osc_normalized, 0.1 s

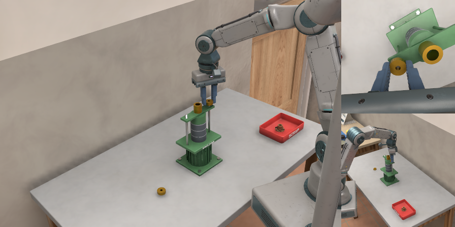R 488 220 1027, 0 0 -100, 2 100 0, 27. Camera -646 733 1719, 82 -26 -51, -34 -94 -6

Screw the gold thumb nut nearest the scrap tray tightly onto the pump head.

[0.000, 0.000, 0.000, 0.001, 0.000, -0.332, 1.00]
